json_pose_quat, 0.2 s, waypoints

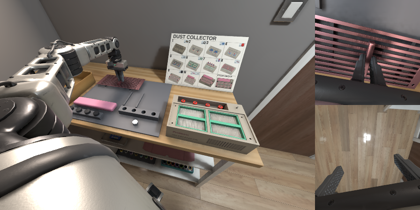R 398 -479 1091, 0 0 -100, 77 64 0, 110. L 450 612 860, 0 0 -100, -41 91 0, 11. Base. Head 37 44. Camera 106 51 1223, 57 44 -69, 61 -79 0
{"right": {"position": [0.398, -0.479, 1.091], "rotation": [0.002, -0.423, -0.906, -0.001], "gripper": 0.110}, "left": {"position": [0.450, 0.612, 0.860], "rotation": [0.000, -0.208, 0.978, 0.002], "gripper": 0.011}, "base": [0.000, 0.000, 0.000], "head": [0.653, 0.767]}

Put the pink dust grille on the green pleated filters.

{"left": {"position": [0.449, 0.587, 0.891], "rotation": [0.000, -0.208, 0.978, 0.001], "gripper": 0.000}}
